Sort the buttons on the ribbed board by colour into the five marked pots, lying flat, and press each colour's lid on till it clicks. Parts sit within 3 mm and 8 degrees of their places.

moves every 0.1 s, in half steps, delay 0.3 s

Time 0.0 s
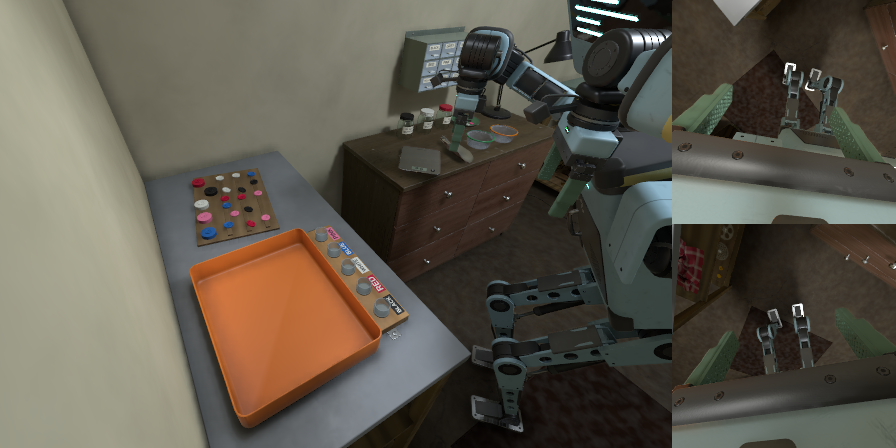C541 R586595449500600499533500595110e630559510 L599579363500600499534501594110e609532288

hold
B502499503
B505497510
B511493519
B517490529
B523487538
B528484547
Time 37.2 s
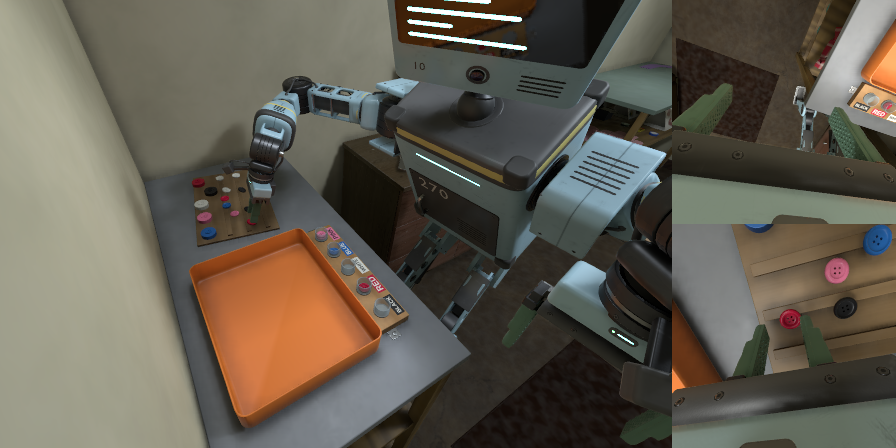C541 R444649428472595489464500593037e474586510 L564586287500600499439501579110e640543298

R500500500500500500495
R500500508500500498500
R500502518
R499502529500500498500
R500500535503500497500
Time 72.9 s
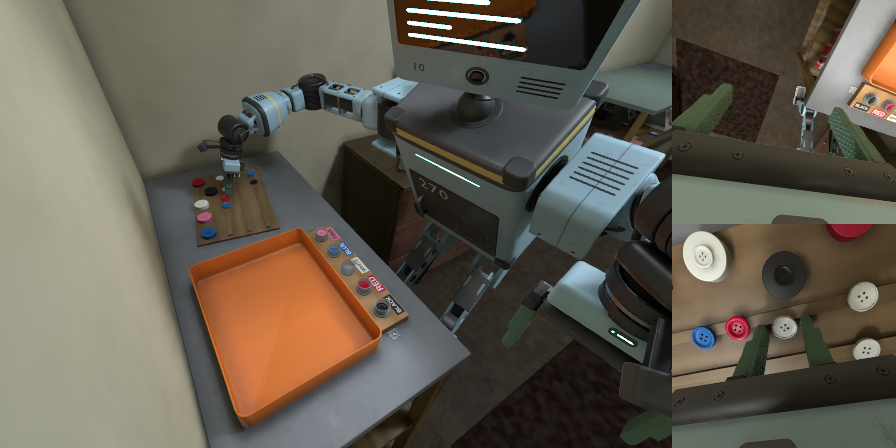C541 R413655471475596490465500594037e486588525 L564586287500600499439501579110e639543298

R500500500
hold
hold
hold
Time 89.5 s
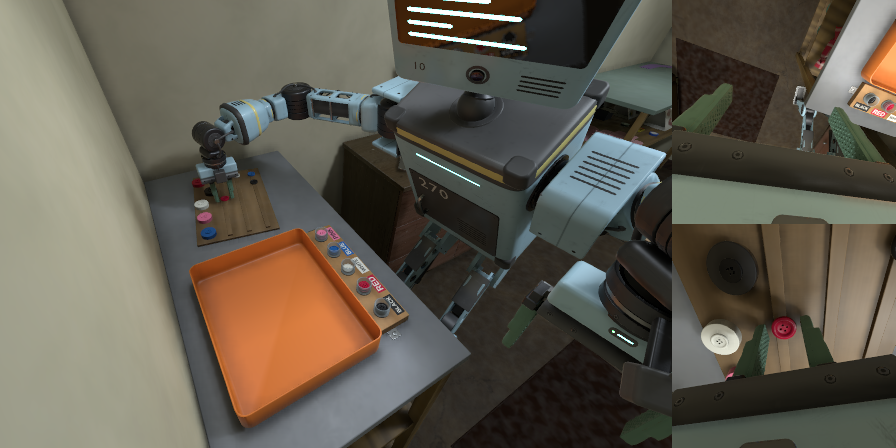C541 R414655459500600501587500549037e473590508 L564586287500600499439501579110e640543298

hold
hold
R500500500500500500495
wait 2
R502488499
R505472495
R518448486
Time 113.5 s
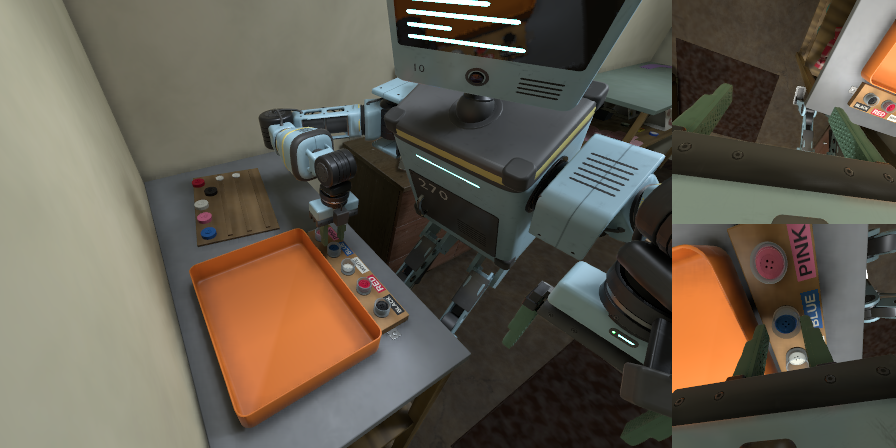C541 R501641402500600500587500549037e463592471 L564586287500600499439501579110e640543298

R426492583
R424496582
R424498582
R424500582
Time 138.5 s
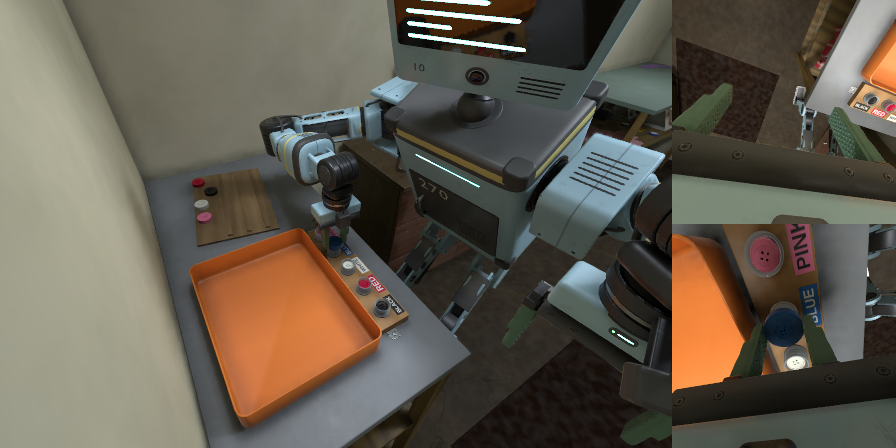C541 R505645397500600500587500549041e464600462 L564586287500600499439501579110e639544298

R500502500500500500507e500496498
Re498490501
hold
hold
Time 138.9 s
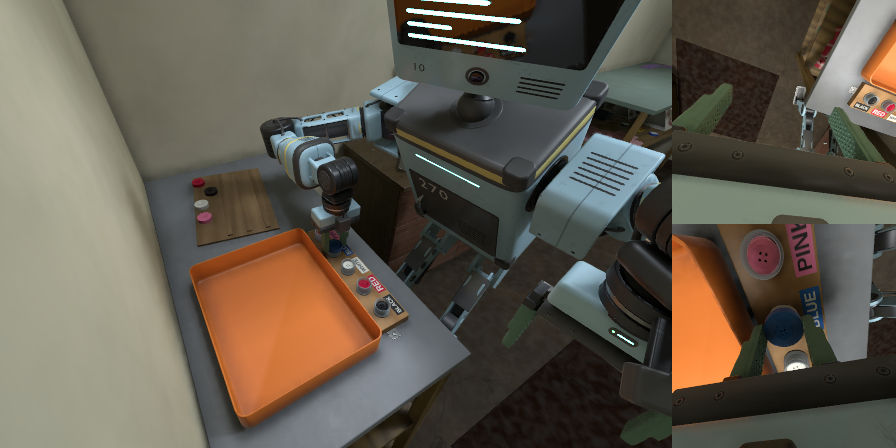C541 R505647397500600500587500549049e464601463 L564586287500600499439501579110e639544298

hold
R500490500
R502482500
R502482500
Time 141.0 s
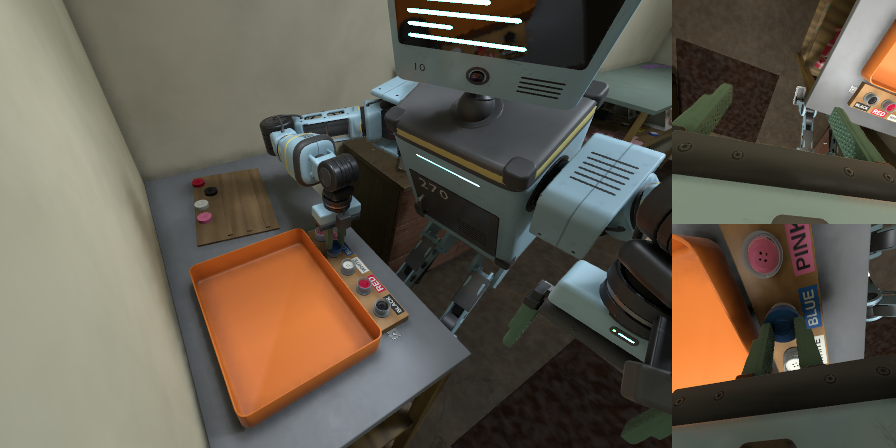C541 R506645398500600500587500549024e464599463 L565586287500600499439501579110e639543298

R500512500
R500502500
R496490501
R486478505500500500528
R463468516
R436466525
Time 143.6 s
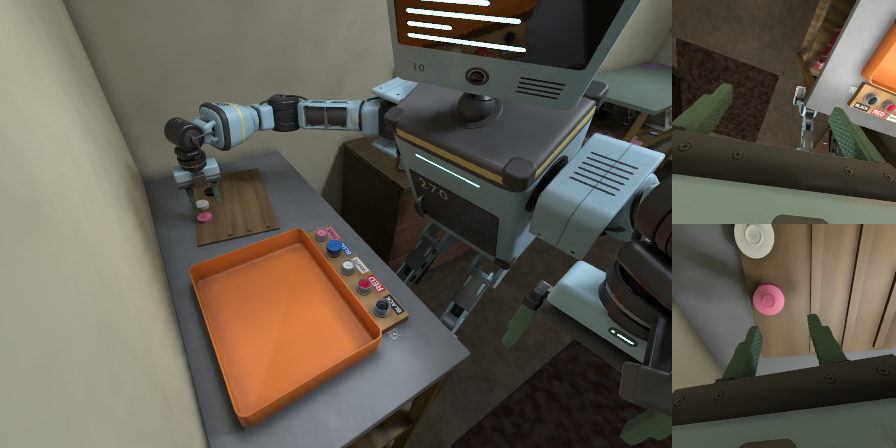C541 R409644433501600500587499549052e465593486 L564586287500600499439501579110e639544298

hold
R500504498
hold
R500500500
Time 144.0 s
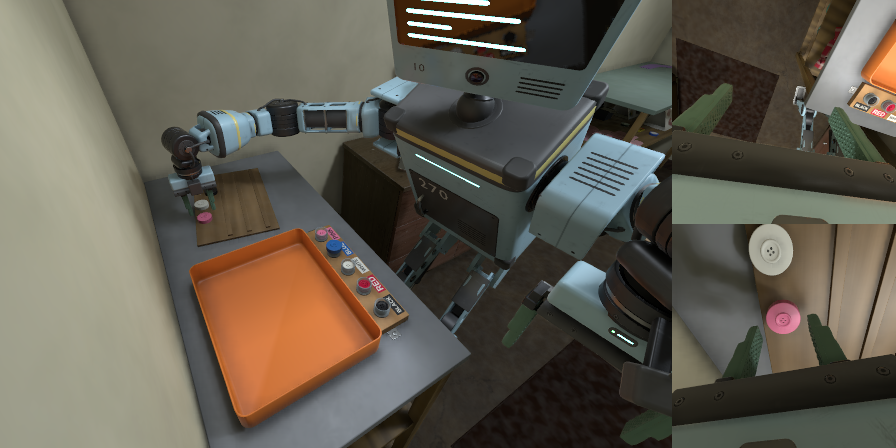C541 R406649434500600500587500549052e465595484 L564586287500600499439501579110e639544298

R500502500
R500514500
R500528500
R500532500
R500526500
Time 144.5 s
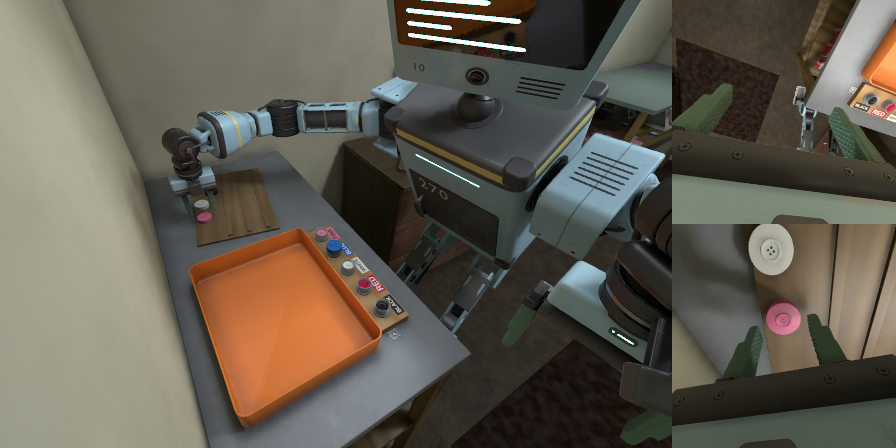C541 R406651434500600500587500549052e465596484 L564586287500600499439501579110e639544298

R500514500
hold
hold
R500500500500500500478
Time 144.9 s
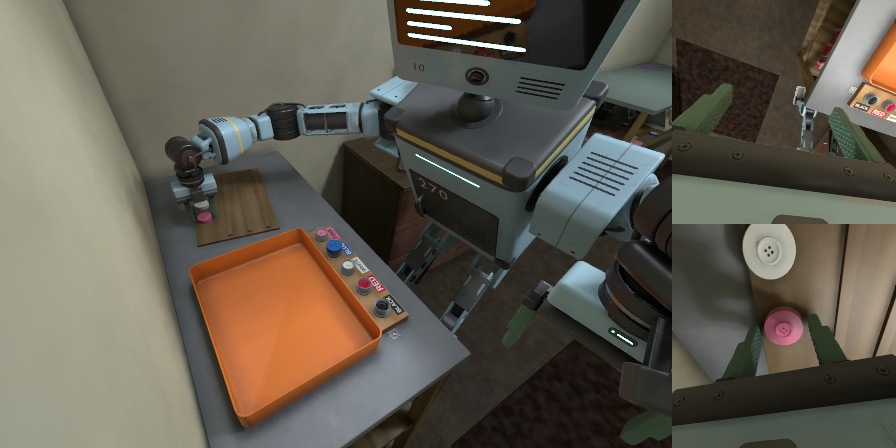C541 R406656434500600500587500549052e465598484 L564586287500600499439501579110e639544298

hold
hold
hold
hold
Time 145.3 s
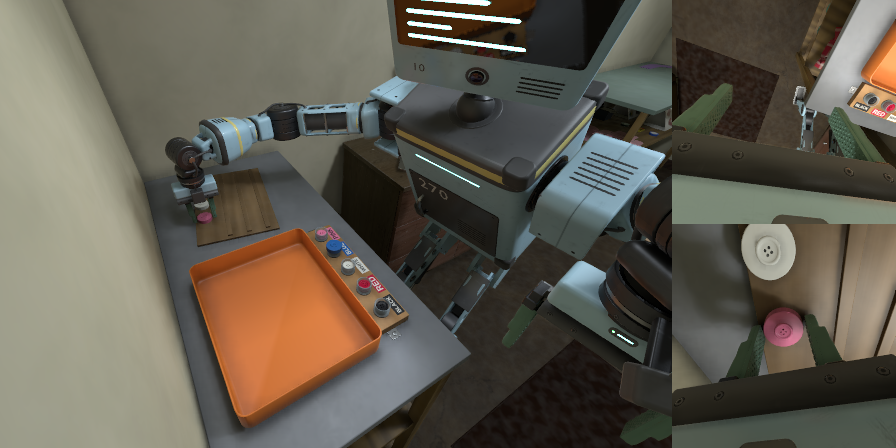C541 R406656434500600500587500549041e465598484 L564586287500600499439501579110e639544298

hold
R500488498
R505472497
R520448495e500474516
R539432491
R565434487
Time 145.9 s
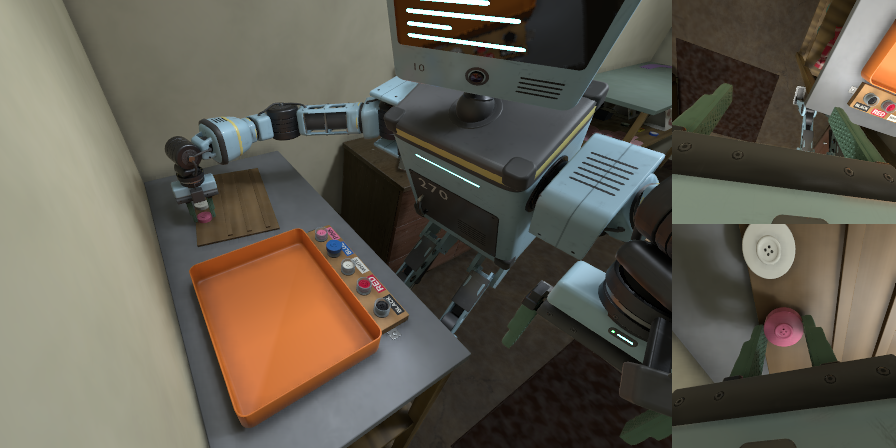C541 R406653433500600500587500549041e465597484 L564586287500600499439501579110e639544298

R585448480
R598464477
R605476475
R608486473
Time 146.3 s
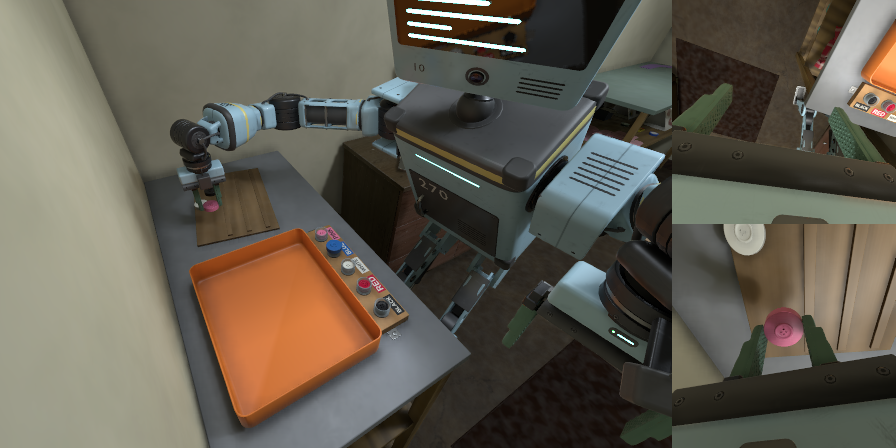C541 R419640431500600500587500549041e467592492 L564586287500600499439501579110e639544298

R608494473
R608500473
R608500473
R608502473500500500500e498498493
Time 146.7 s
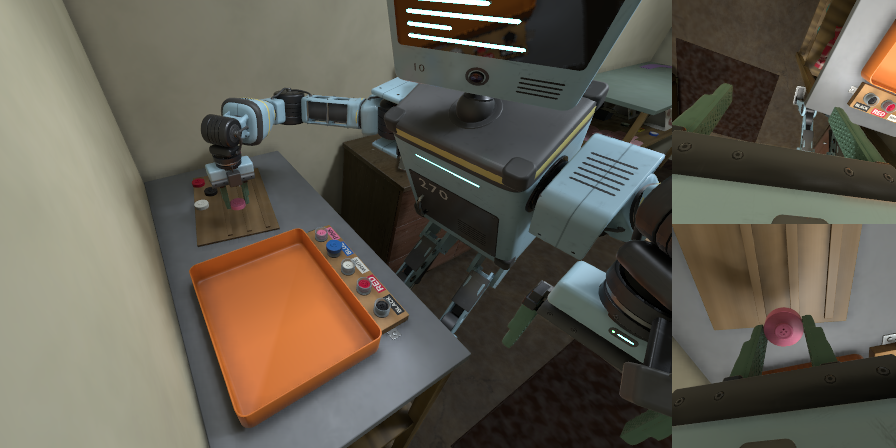C541 R442636425500600500587500549041e468591497 L564586287500600499439501579110e639544298

R610504474e495500486
R610504474e492502475
R606506473e489506470
R601510474e487508460
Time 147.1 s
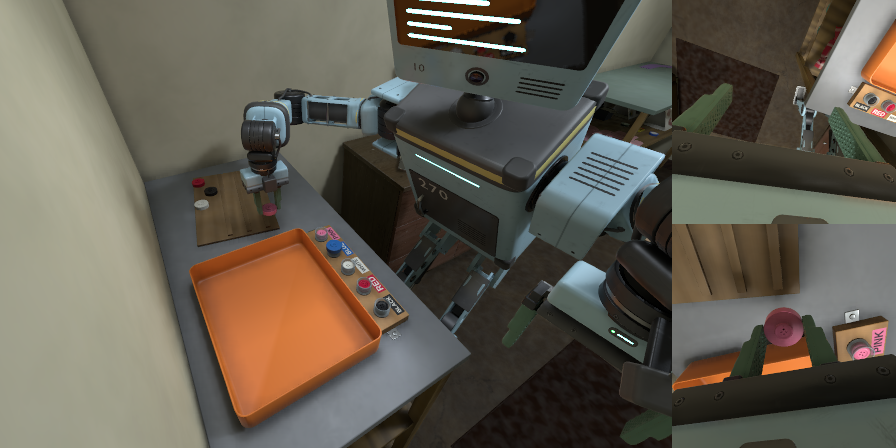C541 R466636420499600501587500549041e468591497 L564586287500600499439501579110e639543298

R593514476
R577518480498500500500
R557520485
R535520492
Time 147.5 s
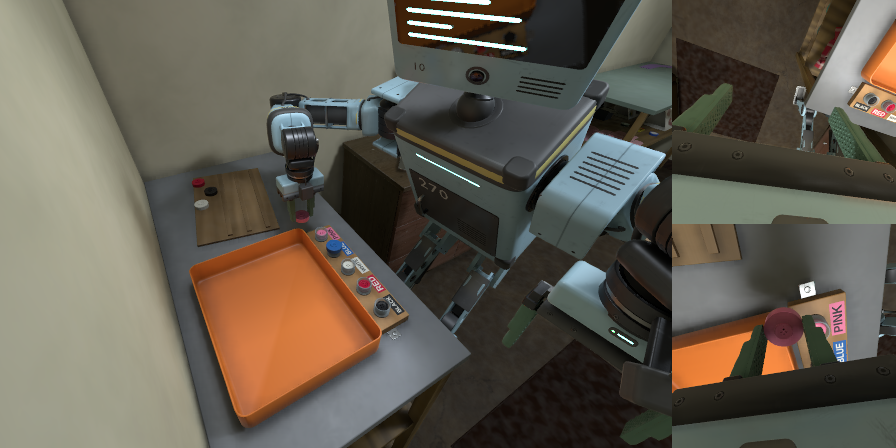C541 R487638415500600501587500549041e466593488 L564586287501600499439501579110e639543298

R516518496
R505510497
hold
R500500500
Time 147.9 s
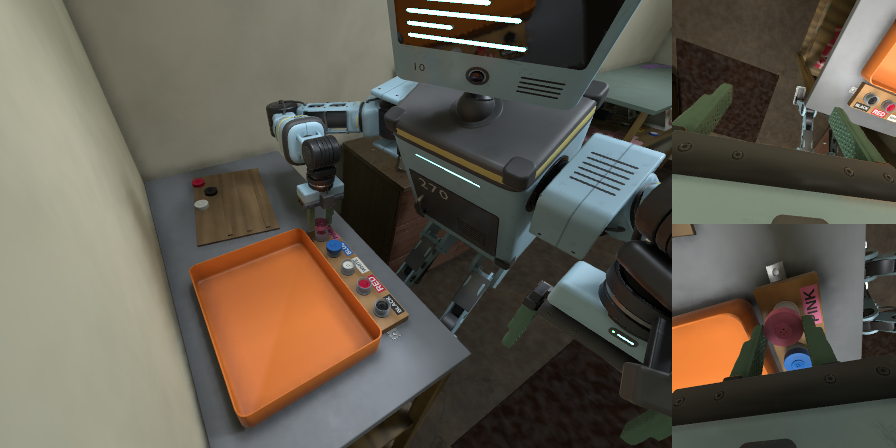C541 R496642413500600500587500549041e465596483 L564586287500600499439501579110e639543298

hold
R500502500
R500508500
R500516500
R500520500
R500518500
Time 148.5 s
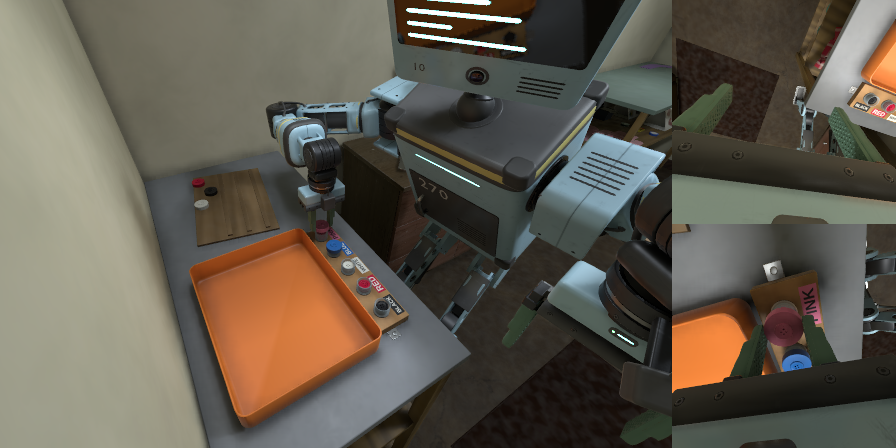C541 R496643413500600500587500549041e465597483 L564586287500600499439501579110e639543298

R500512500
R500508500500500500510
R500502500500500500507
hold
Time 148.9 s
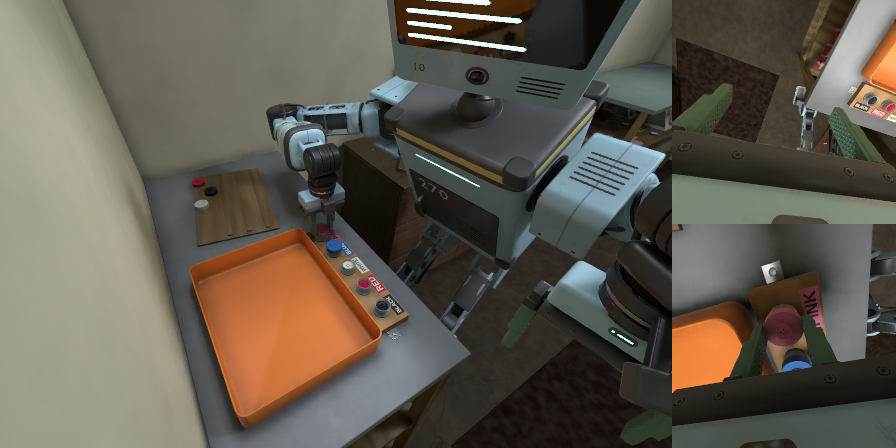C541 R496647412500600500587500549041e465599483 L564586287500600499439501579110e640543298

R500500500
hold
hold
R500490500
R500480500
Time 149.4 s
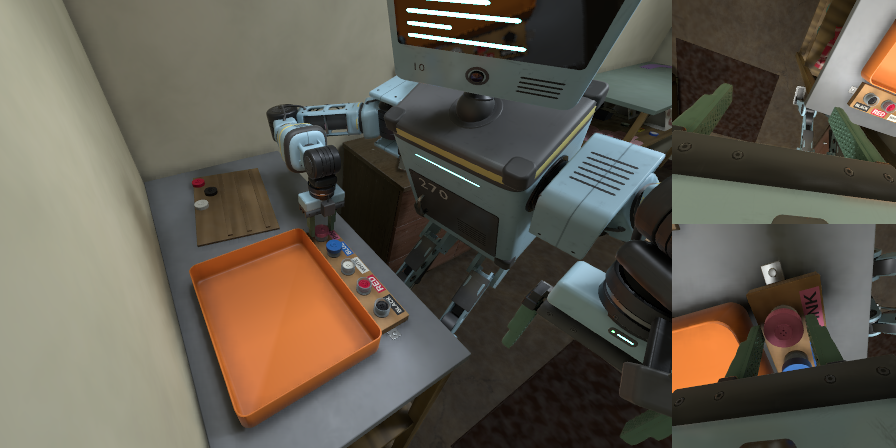C541 R496647412500600500587500549048e465599483 L564586287500600499439501579110e639543298

R500480500
R502488500
hold
hold
R500500500500500500476
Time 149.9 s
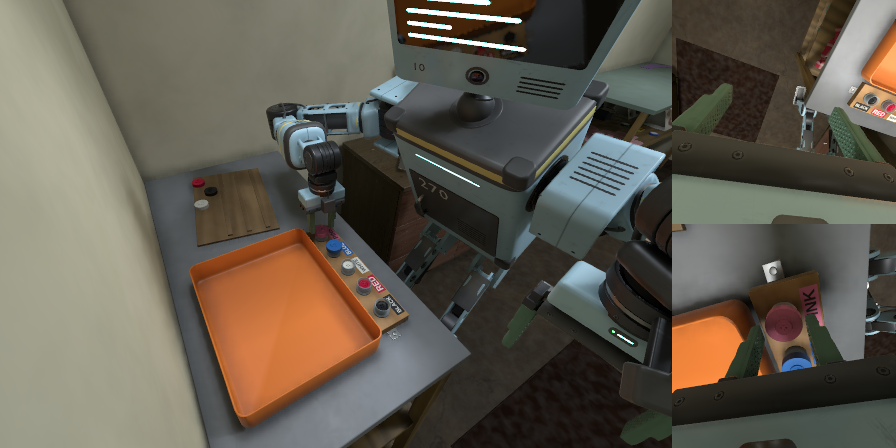C541 R497644413500600500587500549048e465597483 L564586287500600499439501579110e639543298

hold
hold
hold
hold
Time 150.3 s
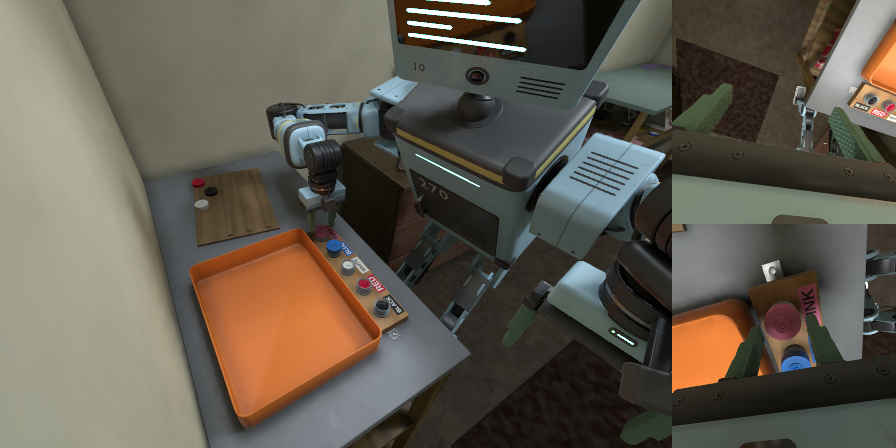C541 R497644413500600500587500549028e465597483 L564586287500600499439501579110e639543298

R498506500
R498512500
R500514500
R502514500
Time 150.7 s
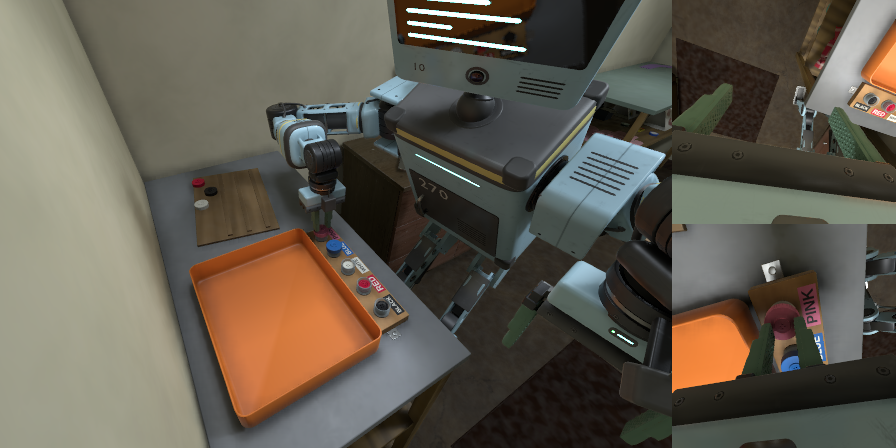C541 R496644412500600500587500549024e465597483 L564586287500600499439501579110e639543298

R500518500
R500522500
hold
hold
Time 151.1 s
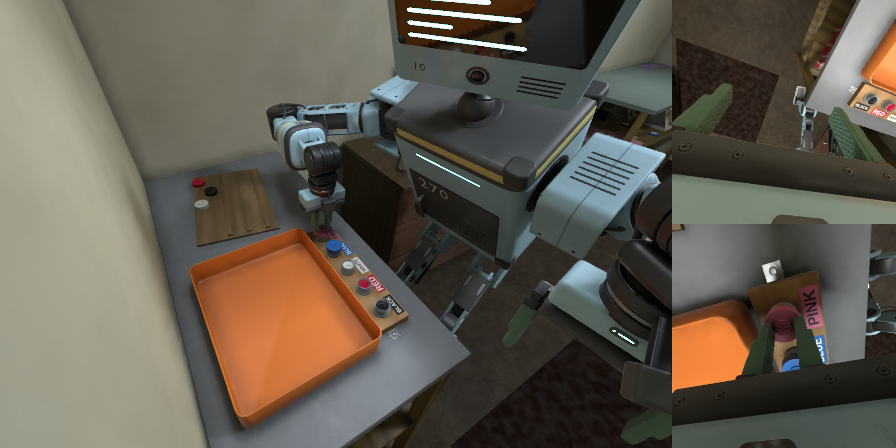C541 R496645412500600500587500549024e465598483 L564586287500600499439501579110e639543298

R500510500
R500500500
R498490501
R488478505500500500528e500480510
R463468516
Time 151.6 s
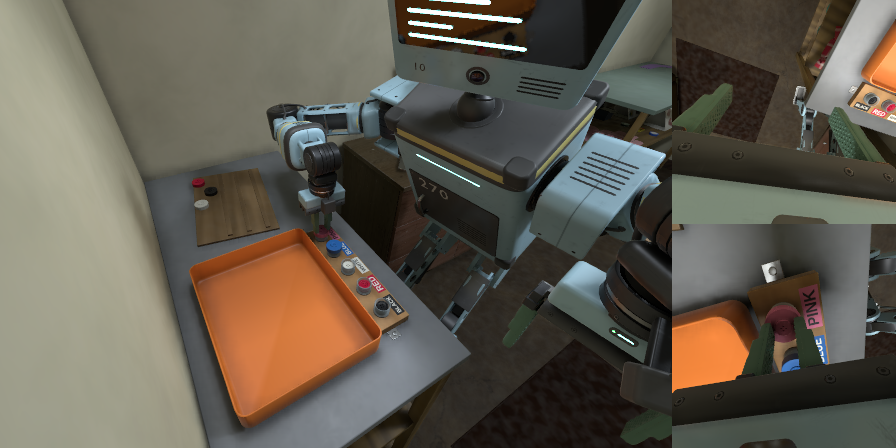C541 R496645412500600500587500549024e465598483 L564587287501600499439501579110e639544298

R438466526
R418472533
R405480536
R400488539
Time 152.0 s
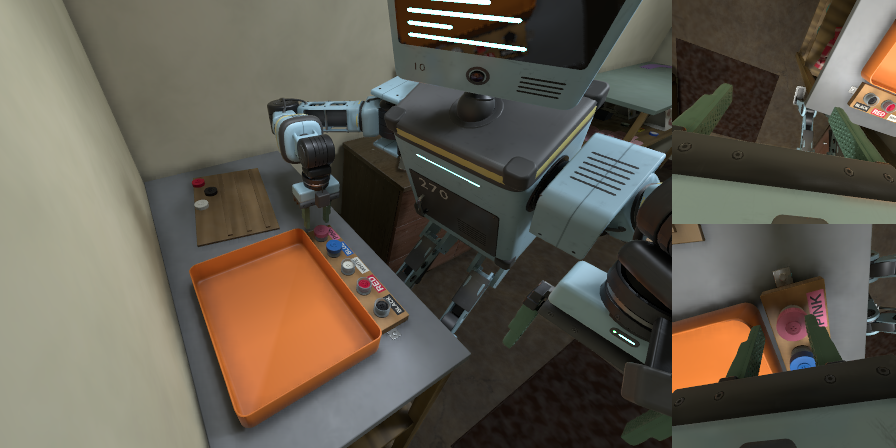C541 R489639415500600500587500549052e466594489 L564586287500600499439501579110e640543298

R399492541
R400496539
R398498539502500500500
R400500539
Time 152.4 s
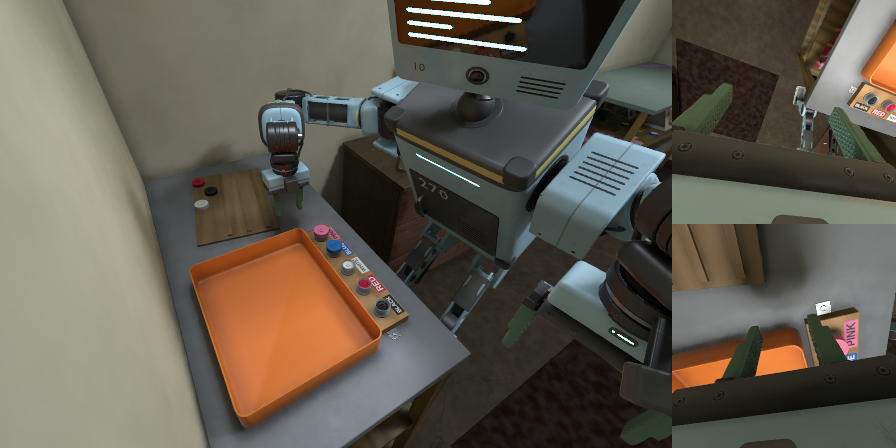C541 R468636423501600500587500549052e470592501 L564586287500600499439501579110e640543298

R400500539
R400500539e502492507
R400500539
R400502539
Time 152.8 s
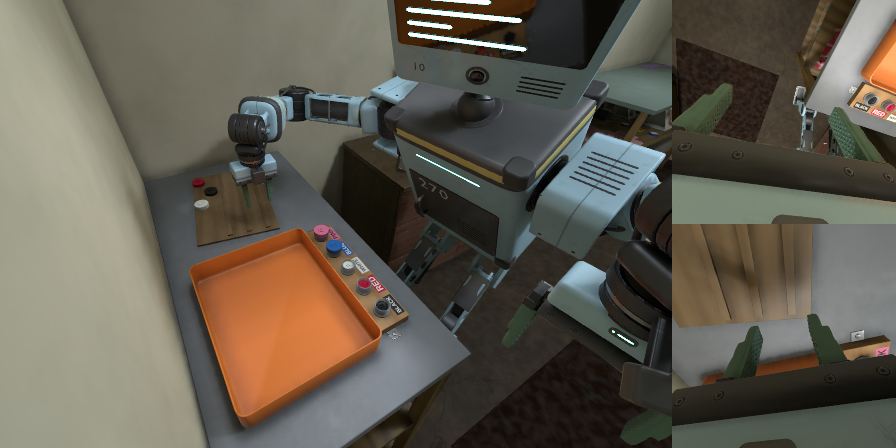C541 R446636432501600500587499549052e471591504 L564586287500600499439501579110e640543298

R400506537
R400510537500500500500
R400514537
R407524533
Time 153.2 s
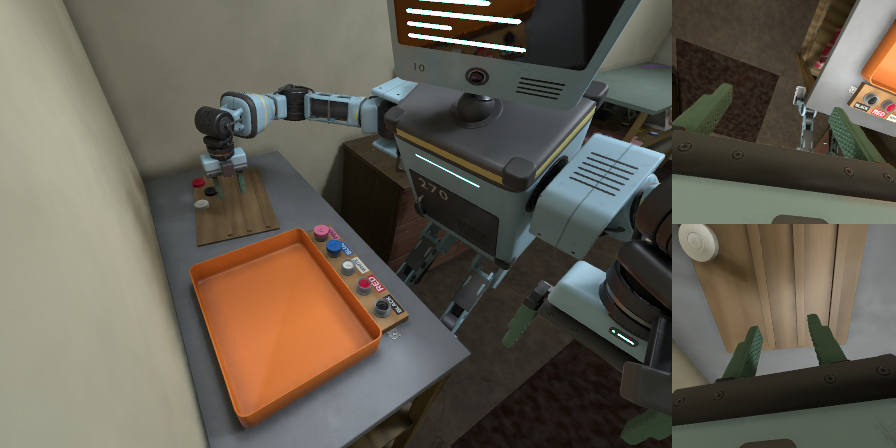C541 R421637441501600500587499549052e470590502 L564586287500600499439501579110e639544298

R419532529
R441540522
R462542513
R480534505
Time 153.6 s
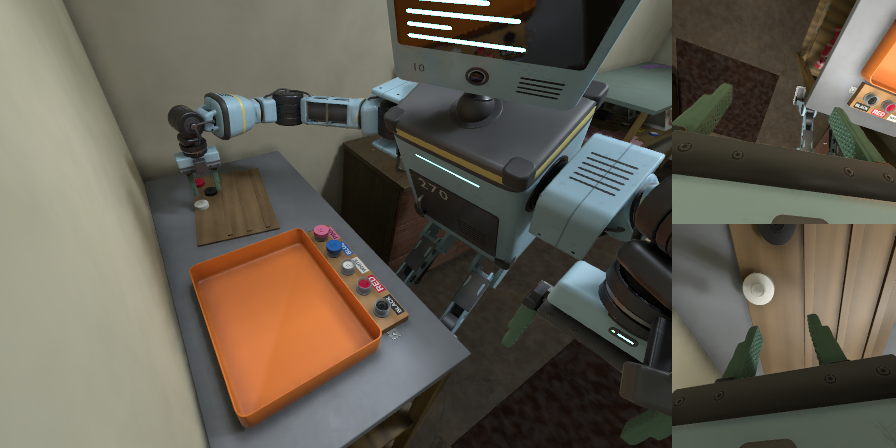C541 R404641448501600500587499549052e467592492 L564586287500600499439501579110e639544298

R492522500
R499512498
hold
hold
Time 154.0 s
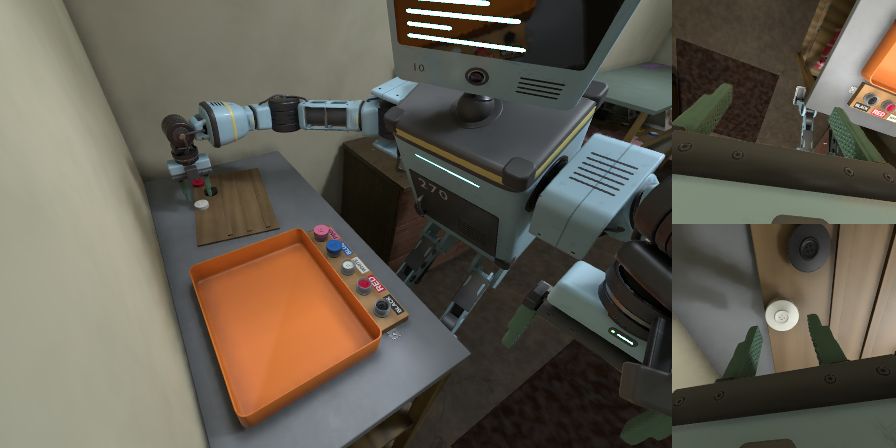C541 R398648450501600500587499549052e466594488 L564586287500600499439501579110e639544298

hold
R498516501
R498530501
R498534501
R500526502
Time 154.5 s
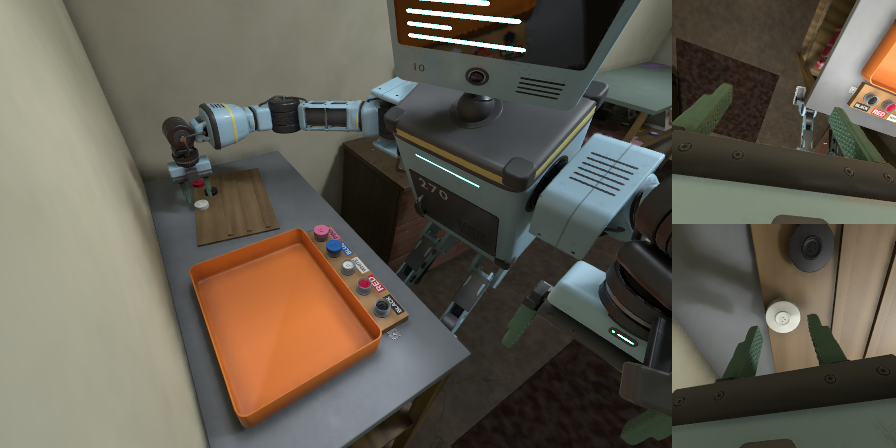C541 R398650450500600500587500549052e466595488 L564586287500600499439501579110e639544298

R500516500
hold
R500500500
R500500500500500500478
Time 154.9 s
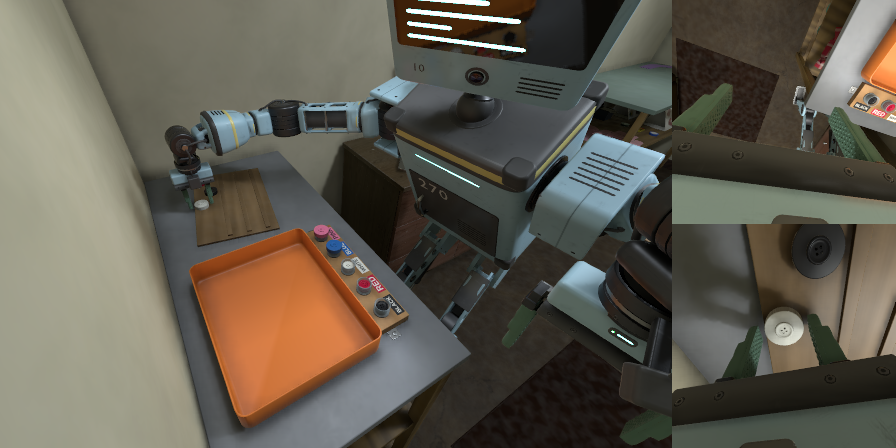C541 R398656450500600500587500549052e466597487 L564586287500600499439501579110e639544298

hold
R500500500
hold
hold
